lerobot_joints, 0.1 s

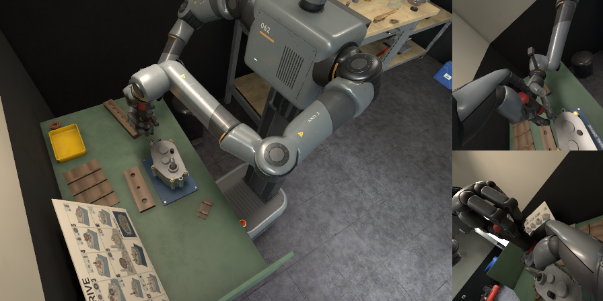R joints 2 61 -42 92 -2 49 133, 465 -175 1085, -19 98 0, 98 19 0, 5, tips 17 36 123, 24 58 124, 6 57 124, -14 58 121. L joints 68 20 -65 96 73 -61 -5, 470 -199 1142, 0 1 -100, -2 100 1, 20, tips 17 -28 123, 25 -65 125, 6 -64 124, -13 -41 63. Torso joints 843. Base. Camera 698 392 1807, -42 -39 -82, -77 63 10
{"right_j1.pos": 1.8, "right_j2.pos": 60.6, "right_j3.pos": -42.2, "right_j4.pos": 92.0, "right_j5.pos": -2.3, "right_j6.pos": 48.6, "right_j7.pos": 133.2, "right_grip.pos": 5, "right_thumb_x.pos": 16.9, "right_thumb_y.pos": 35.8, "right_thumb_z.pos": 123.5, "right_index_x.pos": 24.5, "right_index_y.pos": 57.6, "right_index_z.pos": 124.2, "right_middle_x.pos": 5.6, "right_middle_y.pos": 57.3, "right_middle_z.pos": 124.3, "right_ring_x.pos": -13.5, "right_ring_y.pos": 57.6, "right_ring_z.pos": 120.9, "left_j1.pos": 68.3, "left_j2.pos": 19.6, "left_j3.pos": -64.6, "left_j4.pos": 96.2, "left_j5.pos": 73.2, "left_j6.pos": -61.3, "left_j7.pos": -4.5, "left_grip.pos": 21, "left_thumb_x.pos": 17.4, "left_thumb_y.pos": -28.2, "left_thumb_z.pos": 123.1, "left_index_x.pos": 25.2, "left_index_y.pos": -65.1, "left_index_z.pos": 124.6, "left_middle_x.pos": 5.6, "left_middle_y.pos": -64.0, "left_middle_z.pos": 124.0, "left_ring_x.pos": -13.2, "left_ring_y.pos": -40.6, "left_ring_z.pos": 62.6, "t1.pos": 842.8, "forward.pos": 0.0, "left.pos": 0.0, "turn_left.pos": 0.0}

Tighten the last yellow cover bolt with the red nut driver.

{"right_j1.pos": 1.9, "right_j2.pos": 60.6, "right_j3.pos": -42.3, "right_j4.pos": 91.8, "right_j5.pos": -2.3, "right_j6.pos": 48.7, "right_j7.pos": 133.2, "right_grip.pos": 5, "right_thumb_x.pos": 17.0, "right_thumb_y.pos": 35.9, "right_thumb_z.pos": 123.5, "right_index_x.pos": 24.4, "right_index_y.pos": 57.6, "right_index_z.pos": 124.2, "right_middle_x.pos": 5.6, "right_middle_y.pos": 57.3, "right_middle_z.pos": 124.3, "right_ring_x.pos": -14.0, "right_ring_y.pos": 57.6, "right_ring_z.pos": 120.8, "left_j1.pos": 72.0, "left_j2.pos": 13.6, "left_j3.pos": -60.6, "left_j4.pos": 81.8, "left_j5.pos": 93.3, "left_j6.pos": -70.4, "left_j7.pos": -40.5, "left_grip.pos": 7, "left_thumb_x.pos": 17.4, "left_thumb_y.pos": -31.2, "left_thumb_z.pos": 122.6, "left_index_x.pos": 25.2, "left_index_y.pos": -63.6, "left_index_z.pos": 124.1, "left_middle_x.pos": 5.6, "left_middle_y.pos": -63.1, "left_middle_z.pos": 123.1, "left_ring_x.pos": -13.2, "left_ring_y.pos": -40.5, "left_ring_z.pos": 62.5, "t1.pos": 842.7, "forward.pos": 0.0, "left.pos": 0.0, "turn_left.pos": 0.0}
